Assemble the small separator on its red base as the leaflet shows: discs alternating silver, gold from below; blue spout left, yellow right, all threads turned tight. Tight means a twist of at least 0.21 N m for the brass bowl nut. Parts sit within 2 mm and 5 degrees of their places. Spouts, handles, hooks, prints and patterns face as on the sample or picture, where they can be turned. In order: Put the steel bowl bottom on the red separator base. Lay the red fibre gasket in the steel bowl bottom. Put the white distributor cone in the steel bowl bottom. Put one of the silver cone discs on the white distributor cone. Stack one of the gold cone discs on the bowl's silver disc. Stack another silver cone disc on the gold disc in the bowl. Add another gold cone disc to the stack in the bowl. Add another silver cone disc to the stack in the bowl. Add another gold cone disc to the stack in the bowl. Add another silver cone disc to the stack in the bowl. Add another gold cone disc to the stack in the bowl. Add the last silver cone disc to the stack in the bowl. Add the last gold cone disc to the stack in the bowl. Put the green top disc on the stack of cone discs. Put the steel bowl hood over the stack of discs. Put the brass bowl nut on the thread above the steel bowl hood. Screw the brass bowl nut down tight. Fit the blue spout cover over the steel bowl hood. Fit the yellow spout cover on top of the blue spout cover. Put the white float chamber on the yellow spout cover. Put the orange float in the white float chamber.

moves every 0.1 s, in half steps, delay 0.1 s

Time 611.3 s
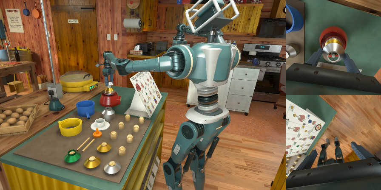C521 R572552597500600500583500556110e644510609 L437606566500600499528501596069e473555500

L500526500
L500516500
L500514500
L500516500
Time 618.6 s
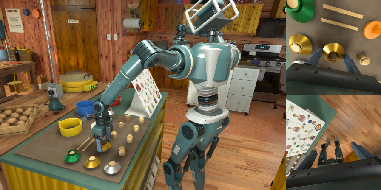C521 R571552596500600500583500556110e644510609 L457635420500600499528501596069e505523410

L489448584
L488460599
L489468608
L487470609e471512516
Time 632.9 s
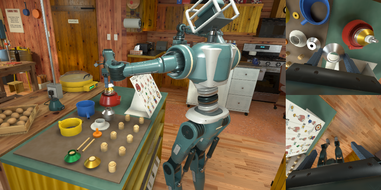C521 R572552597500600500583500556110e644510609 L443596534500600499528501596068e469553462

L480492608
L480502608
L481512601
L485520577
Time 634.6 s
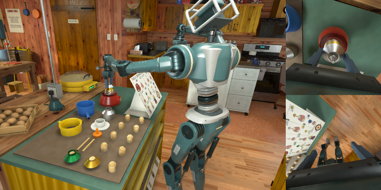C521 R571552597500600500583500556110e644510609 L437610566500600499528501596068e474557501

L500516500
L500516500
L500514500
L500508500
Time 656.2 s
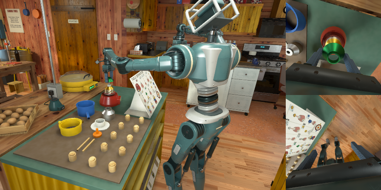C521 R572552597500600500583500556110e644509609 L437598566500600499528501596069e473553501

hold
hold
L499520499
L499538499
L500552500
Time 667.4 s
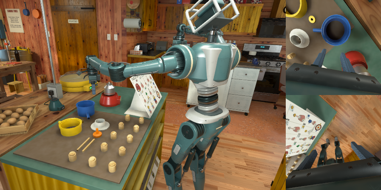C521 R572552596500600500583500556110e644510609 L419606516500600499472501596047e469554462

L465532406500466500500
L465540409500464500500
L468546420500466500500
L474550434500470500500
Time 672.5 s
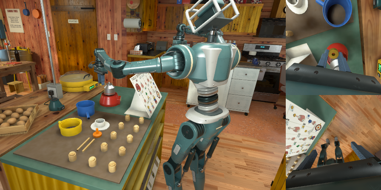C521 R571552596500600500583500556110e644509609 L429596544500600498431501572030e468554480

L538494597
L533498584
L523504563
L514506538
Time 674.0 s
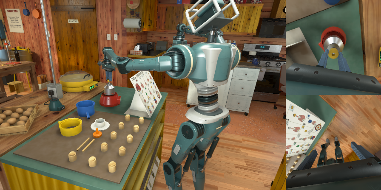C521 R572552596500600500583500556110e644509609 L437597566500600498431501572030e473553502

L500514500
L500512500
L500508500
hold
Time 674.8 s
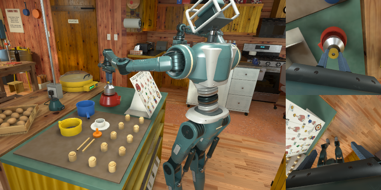C521 R572552596500600500583500556110e644509609 L437600566500600498432501574030e474554502

L500504497501610499500
L499504499500610497500
L499504499499612499500
L499504499501612499500
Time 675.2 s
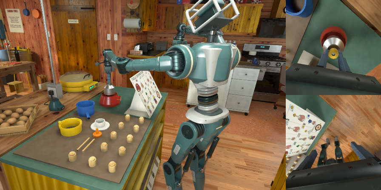C521 R572552596500600500583500556110e644509609 L437600566500600498502502600030e473553501

L499504499501612499500
L499504499501610499500
L497504500501612499500
L497504500500612497500
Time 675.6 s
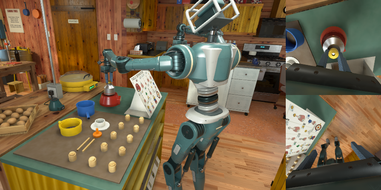C521 R572552596500600500583500556110e644509609 L437600565500600498572501569030e473552501

L497504500500612497500
L497504500501610499500
L497504500501612499500
L499504501501610499500
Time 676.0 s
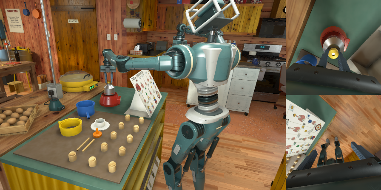C521 R572552596500600500583500556110e644509609 L436600565500600498600500498030e473551501

L497504503501612499500
L497504503500612497500
L497504503500612497500
L500504503500612497500
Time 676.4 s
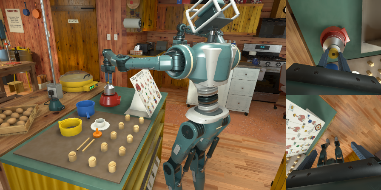C521 R572552596500600500583500556110e644509609 L436600566500600498569499428030e472550501

L500504503501612499500
L500504503500612497500
L500504503500612497500
L500504503500612497500
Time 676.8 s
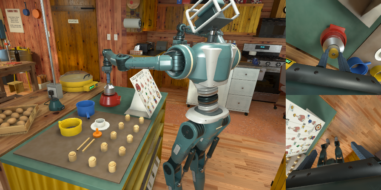C521 R572552596500600500583500556110e644509609 L436600566500600498497498400030e472549501

L503504503501612499500
L503504503501604499500
L501504501500568500500
hold
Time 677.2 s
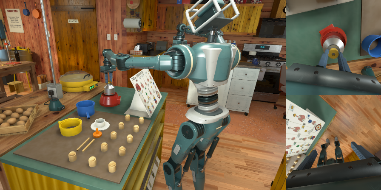C521 R572552596500600500583500556110e644509609 L436600566500600498431499428030e472548501

L501504501499506499500
hold
hold
L499502501500500500510
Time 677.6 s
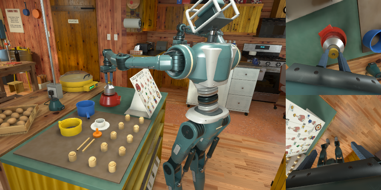C521 R572552596500600500583500556110e644509609 L436600566500600498427499432030e472548502

L499500501500494500509
L499498501500456500500
L500498500500414500500
L500498497499392501500
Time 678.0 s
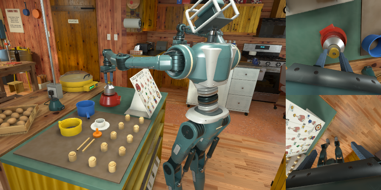C521 R572552597500600500583500556110e644510609 L436600567500600498442499418039e473548502

L500500497499386501500
L499500499499384501500
L499500499499386501500
L500500497499386501500
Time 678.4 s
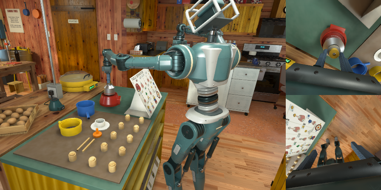C521 R572552597500600500583500556110e644509609 L436600566500600498519498402039e473549502

L501500499500384500500
L501500499500386500500
L501500499499386501500
L500500497499386501500
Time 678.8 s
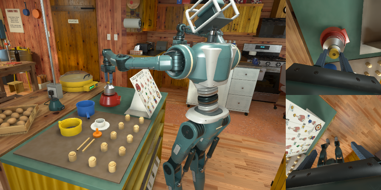C521 R572552597500600500583500556110e644509609 L436600566501600498585498447039e473549501

L501500499499386501500
L501500499499386501500
L503500500499386501500
L501500501499386501500e503510500
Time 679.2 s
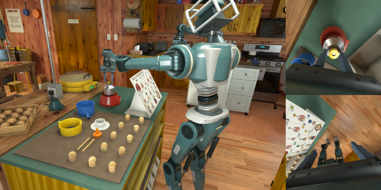C521 R572552597500600500583500556110e644509609 L436600565501600498597500525039e472550501

L501500501499384501500
L501502501499386501500
L501500501499388501500
L501500501499388501500
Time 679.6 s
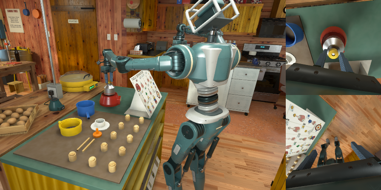C521 R572552597500600500583500556110e644510609 L437600566500600498547501588039e473552501

L501500501499386501500
L501500501499386501500
L501500501499386501500
L500500503499386501500
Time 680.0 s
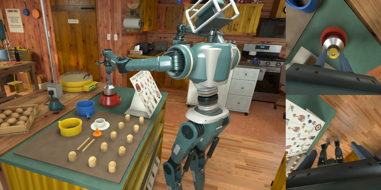C521 R572552597500600500583500556110e644510609 L437600566500600498469502595039e473553502

L500502503499384501500
L499500501499386501500
L499500501499388501500
L499500501499386501500
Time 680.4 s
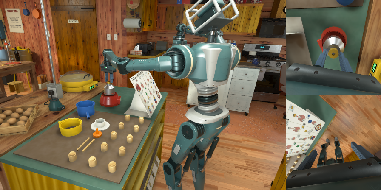C521 R572552597500600500583500556110e644510609 L437600566500600498410501543039e474553503

L499500501499392501500
L500500500500432500500
L500500500500472500500
hold
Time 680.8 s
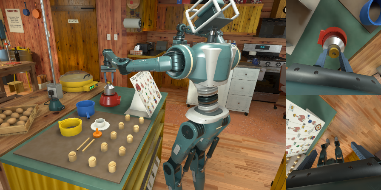C521 R572552597500600500583500556110e644510609 L437600567501600498401500483039e474554503

L500500500500500500461
hold
hold
hold
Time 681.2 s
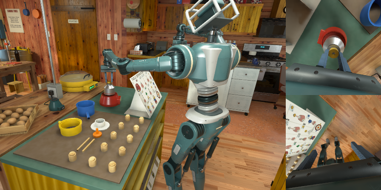C521 R571552597500600500583500556110e644510609 L437600566501600498402500482031e474554503

L500500500500508500500
L500500500500546500500
L501500499501586499500
L501500499501610499500
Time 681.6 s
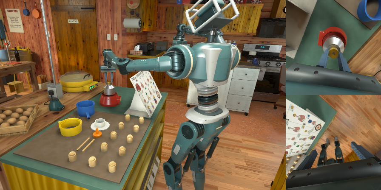C521 R572552597500600500583500556110e644510609 L437600566501600498400501503030e474554503

L501500499501614499500
L501500499501614499500
L501500499501614499500
L500500497501614499500
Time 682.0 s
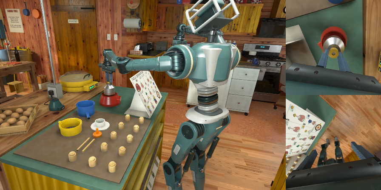C521 R572552597500600500583500556110e644510609 L437600566500600498433502575030e473553502

L500500497501616499500
L499500499501614499500
L499500499501614499500
L497500500501614499500
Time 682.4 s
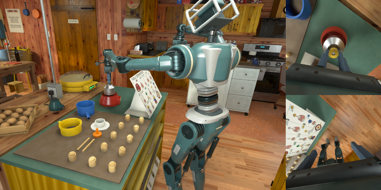C521 R572552596500600500583500556110e644510609 L437600566500600498509502600030e473552501

L497500500501616499500
L497500500501614499500
L496500502503614497500
L496500502503614497500
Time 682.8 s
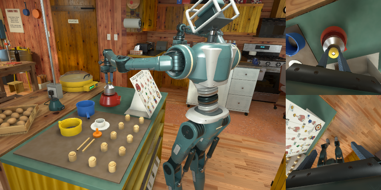C521 R572552596500600500583500556110e644510609 L437600565500600498579502561030e472551501

L497500503501614499500
L497500503501614499500
L499500504500614497500
L499500504501614496500
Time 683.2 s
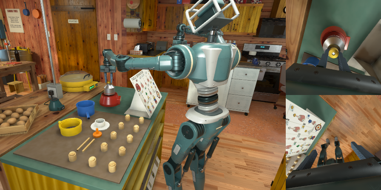C521 R572552596500600500583500556110e644510609 L436600565500600498599500485030e472550501

L499502504501614496500
L502502504501616499500
L502502504501616499500
L502502504500616497500
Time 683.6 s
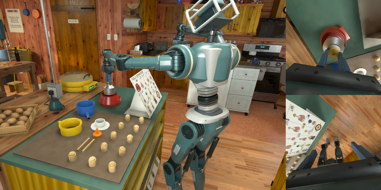C521 R572552596500600500583500556110e644509609 L436600566499600498556499417030e472549501

L502502504500614497500
L503502503500614497500
L503502503500616497500
L503502503500616497500
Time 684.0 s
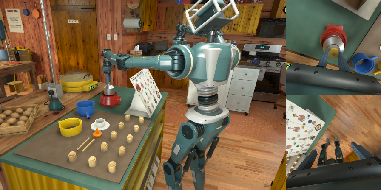C521 R572552596500600500583500556110e644510609 L436600566500600498478498402030e472548502

L503502500501606499500
L503500500501568499500
L501500501499528499500
L501500501
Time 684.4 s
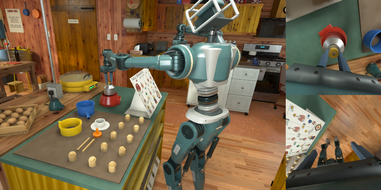C521 R571552596500600500583500556110e644510609 L436600566500600499426499433030e472548501

L500500500500500500500
hold
hold
L500500500500500500510
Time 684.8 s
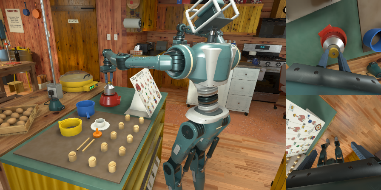C521 R572552596500600500583500556110e644510609 L436600566500600498426499433030e472548502

hold
hold
hold
L500500500500492500500
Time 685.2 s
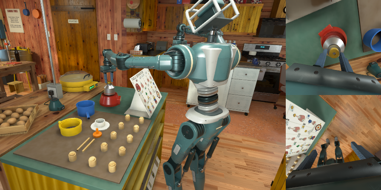C521 R572552597500600500583500556110e644510609 L436600567500600498426499433040e472548502

L500500500500454500500
L499500499499412501500
L499500499499392501500
L499500499499388501500
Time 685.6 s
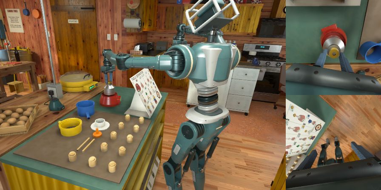C521 R572552597500600500583500556110e644510609 L436600566500600498459498409040e472548502

L500500497500386500500
L500500497500386500500e500514500
L500500497499384501500
L500502500499386501500
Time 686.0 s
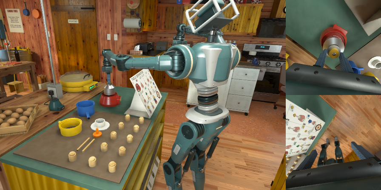C521 R572552596500600500583500556110e644510609 L436600566501600498538498408040e472549501

L500500500499386501500
L501500499499386501500
L501500499499386501500
L501500499499386501500
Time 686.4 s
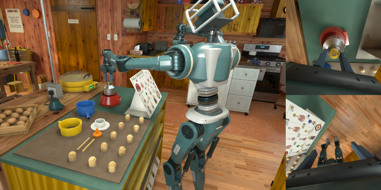C521 R572552597500600500583500556110e644510609 L436600566501600498594499465040e473550502

L501500499499386501500
L503500500499386501500
L503500500499386501500
L503500500499388501500
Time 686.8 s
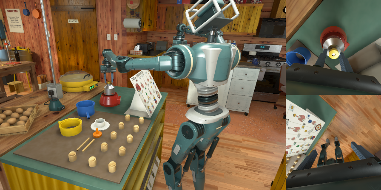C521 R572552597500600500583500556110e644510609 L437600565501600498590500544040e473551501

L501500501499386501500
L501500501499386501500
L501500501499386501500
L501500501499386501500
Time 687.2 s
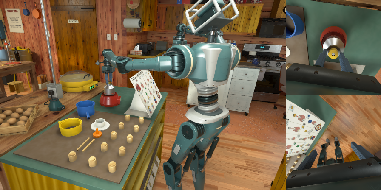C521 R572552597500600500583500556110e644510609 L437600566501600498529502596040e473552501

L500500503499386501500
L500500503499386501500
L500500503499386501500
L500500503499384501500
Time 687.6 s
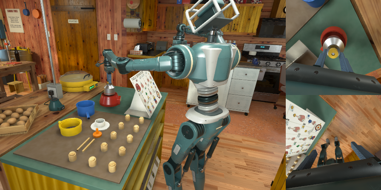C521 R572552597500600500583500556110e644510609 L437600566501600498450502587040e473553502

L499500501499386501500
L500500500499388501500
L499500501499386501500
L499500501499394501500
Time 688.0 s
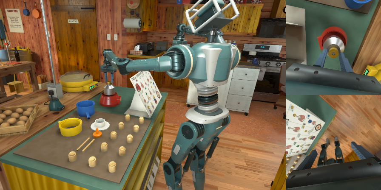C521 R572552597500600500583500556110e644510609 L437600566500600498403501523040e474554503

L500502500500432500500
L500500500500472500500
hold
L500500500500500500460
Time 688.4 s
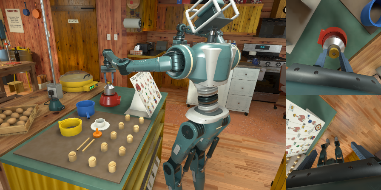C521 R572552596500600500583500556110e644510609 L437600567501600498402500482040e474555503

hold
hold
L500500500
L500500500500508500500
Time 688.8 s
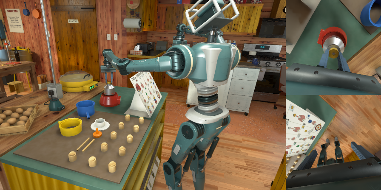C521 R571552596500600500583500556110e644510609 L437600566501600498402500482028e474555503

L501500501500546500500
L503500500500588500500
L501500499501608499500
L501500499501614499500
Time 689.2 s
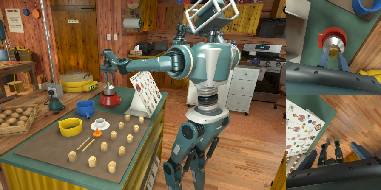C521 R572552597500600500583500556110e644510609 L437600566500600498403501523028e474554503

L501500499501616499500
L501500499501614499500
L500500497503614497500
L499500499503614497500
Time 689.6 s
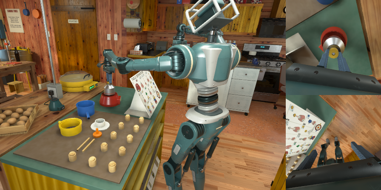C521 R572552597500600500583500556110e644510609 L437601566500600497450502587028e473553502

L499500499501612499500
L499500499501614499500
L497500500501614499500
L497500500501616499500
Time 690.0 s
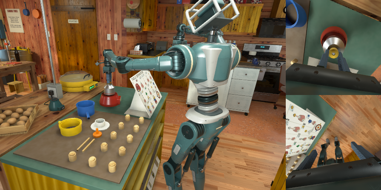C521 R572552596500600500583500556110e644510609 L437601566500600498528502596028e473552501

L497500500501616499500
L497500500500614497500
L497500503500616497500
L497500503500616497500
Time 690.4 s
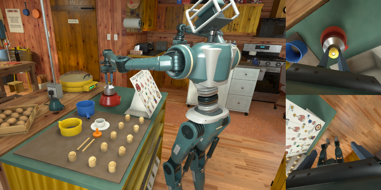C521 R572552596500600500583500556110e644510609 L437601565500600498589501545028e472551500

L497500503503616497500
L497500503503614497500
L500500503501614499500
L500500503501614499500
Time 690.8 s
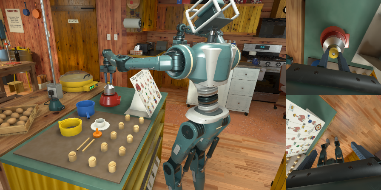C521 R572552596500600500583500556110e644510609 L436601565500600498594499466028e472550501

L502500504500616497500
L502500504500614497500
L502500504500616497500
L503500503500616497500
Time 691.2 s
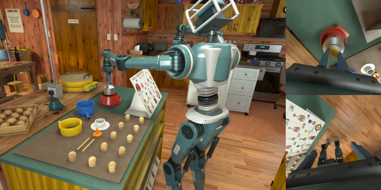C521 R571552596500600500583500556110e644510609 L436601566500600498539498408028e472549501

L503500503500616497500
L503500503500616497500
L504500501500614497500
L503500500501606499500
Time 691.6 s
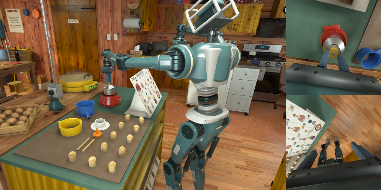C521 R571552597500600500583500556110e644510609 L436601566500600498459498409028e473548502

L503500500501568499500
L501500499499528499500
hold
hold
